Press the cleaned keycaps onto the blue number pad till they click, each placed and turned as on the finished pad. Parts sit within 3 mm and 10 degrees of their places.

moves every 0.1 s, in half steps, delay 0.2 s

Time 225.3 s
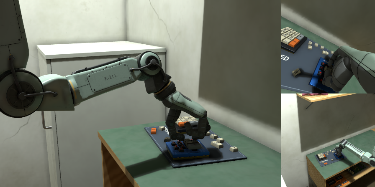C514 R536590468500600500600500503009t522537629i524576631m508552589r487548579e435538415

R572456498492476500500
R595474500490468500500
R605500498490464498500
R597532496493468496500
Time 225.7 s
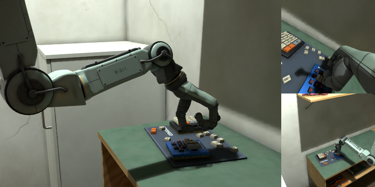C514 R548582468500600496599500517008t522537629i524576631m508552590r487548580e447536420

R581554496493472496500
R552554498495482497500
R525542500499492496500
R506524501501496496500
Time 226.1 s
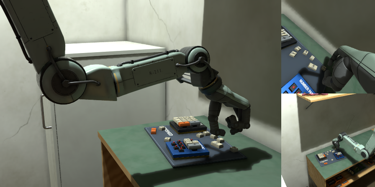C514 R569591466503599489592501540008t522537629i524576631m508552590r487548580e462532424

R500508500
R498502500
hold
hold
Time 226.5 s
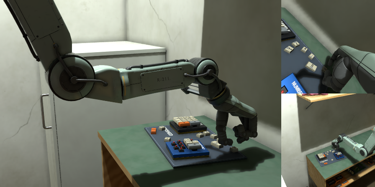C514 R571594466505599490591500542008t522537629i524576631m508552590r487548580e462532424

hold
R501508506
R500514510
R501516506
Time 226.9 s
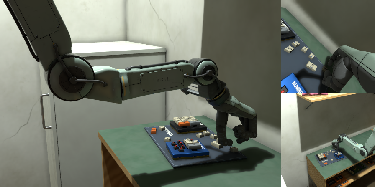C514 R570594467505599490591500542008t522537629i524576631m508552590r487548580e463532424

R501514502
R500510500
R500506500
hold
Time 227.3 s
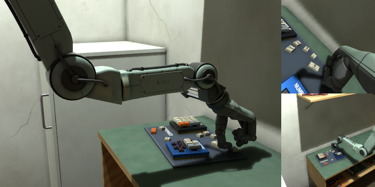C514 R571598468505599490591500542008t522537629i524576631m508552590r487548580e463532424

hold
Rt500501500i500498499
Rt500504500i500494500
hold
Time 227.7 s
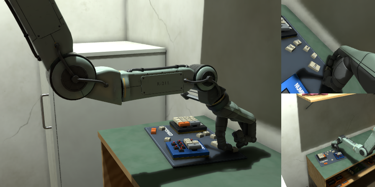C514 R571598468505599490591500542008t522537629i524576631m508552590r487548580e463532424

Rt500503500i500495500
Rt500497500i500499499
Rt501499499i501497498m500500499r500500499
Rt501501498i501496498m500499496r500500496
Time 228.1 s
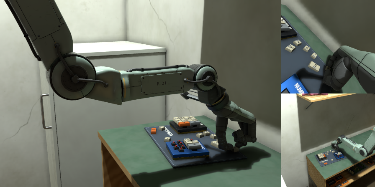C514 R571598468505599490591500542003t522539629i524571631m508552590r487548580e463532424

Rt501503499i501496499
Rt500504499m500500496r500500496
Ri500496499m500500496r500500497
Rm500500496r500500497
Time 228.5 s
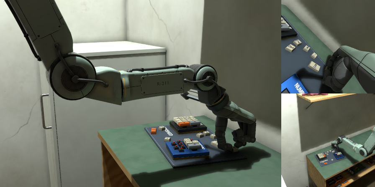C514 R571598468505599490591500542003t523538628i525569631m508552585r487548575e463532424

Rm500500496r500501497
R494490501500494500500i501496498m500500497r500501497
R484478500500486500500
R465468500500470500500m500501498r500501498
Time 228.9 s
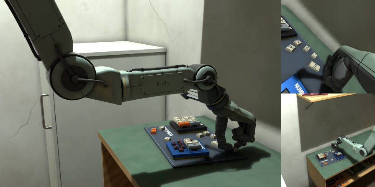C514 R570597468505599490590500544003t522538629i524569631m508552580r487549571e463532424

R449462500500454502500
R440464500500444502500
R434470499500440500500
R433476499502438500500
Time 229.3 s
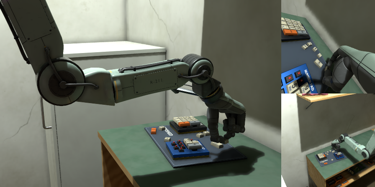C514 R560590468508599491572500570004t522538629i525569631m508553579r487550570e456534420

R428484500501432502500
R424494501499428504500
R424502501500428502500
R428508500500432502500
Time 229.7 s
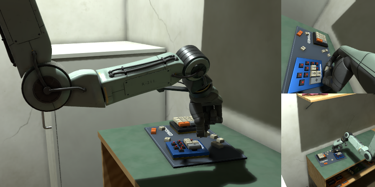C514 R544586469512599497529500596004t522538629i525569631m508553579r487550570e451536417

R440510500499446504500
R465508500499466504500
R484506500501484502500
hold
